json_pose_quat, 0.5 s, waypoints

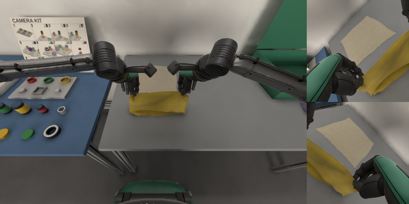R 469 -121 130, -9 0 -100, 98 15 -8, 0, tips 17 46 121, 21 59 125, 4 54 124, -12 52 122, -27 54 109. L 470 81 123, -8 1 -100, -99 15 8, 0, tips 18 -47 122, 23 -59 126, 4 -52 124, -13 -49 122, -27 -52 110. Base. Head 0 43. Camera 143 0 475, 63 0 -78, 0 -100 0
{"right": {"position": [0.469, -0.121, 0.130], "rotation": [0.032, -0.650, -0.759, 0.028], "gripper": 0.000, "thumb": [0.017, 0.046, 0.121], "index": [0.021, 0.059, 0.125], "middle": [0.004, 0.054, 0.124], "ring": [-0.012, 0.052, 0.122], "little": [-0.027, 0.054, 0.109]}, "left": {"position": [0.470, 0.081, 0.123], "rotation": [0.027, 0.651, -0.758, -0.030], "gripper": 0.000, "thumb": [0.018, -0.047, 0.122], "index": [0.023, -0.059, 0.126], "middle": [0.004, -0.052, 0.124], "ring": [-0.013, -0.049, 0.122], "little": [-0.027, -0.052, 0.110]}, "base": [0.000, 0.000, 0.000], "head": [0.001, 0.750]}

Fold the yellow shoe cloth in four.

{"right": {"position": [0.469, -0.121, 0.129], "rotation": [0.033, -0.650, -0.759, 0.029], "thumb": [0.017, 0.056, 0.117], "index": [0.021, 0.049, 0.122], "middle": [0.004, 0.051, 0.123], "ring": [-0.013, 0.053, 0.122], "little": [-0.027, 0.055, 0.109]}, "left": {"position": [0.470, 0.080, 0.122], "rotation": [0.028, 0.650, -0.758, -0.030], "thumb": [0.019, -0.067, 0.112], "index": [0.020, -0.040, 0.119], "middle": [0.004, -0.048, 0.122]}, "head": [0.016, 0.748]}
